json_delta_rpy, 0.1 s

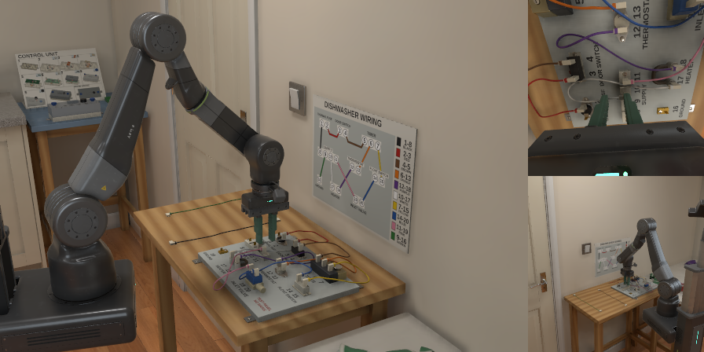R 504 66 57, 0 0 -100, -96 -27 0, 25. Base. Camera 215 -1306 723, 19 92 -34, 98 -21 -1

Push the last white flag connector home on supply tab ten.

{"arm": {"position": {"x": 0.4, "y": 0.0, "z": 9.4}}}
